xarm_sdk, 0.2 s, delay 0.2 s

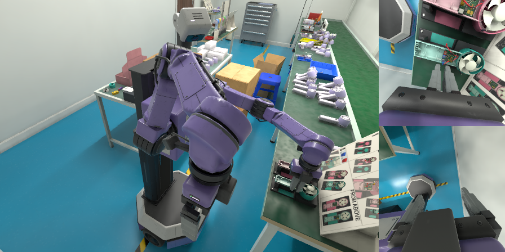R 368 -441 343, 0 0 -100, 0 -100 0, 94. L 595 -12 67, 2 -6 -100, 99 16 1, 11. Base. Camera 433 -645 720, -37 70 -61, 87 50 5
right.set_servo_cartesian([367.8, -440.9, 343.5, -180.0, 0.0, 0.0])
right.set_gripper_position(850)
left.set_servo_cartesian([595.1, -11.8, 66.8, 179.7, 3.3, 99.5])
left.set_gripper_position(100)
base.move(0.0, 0.0, 0.0)

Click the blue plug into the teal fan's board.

right.set_servo_cartesian([367.7, -440.8, 343.6, -180.0, 0.0, 0.0])
left.set_servo_cartesian([594.7, -8.4, 64.6, 179.8, 3.2, 99.7])
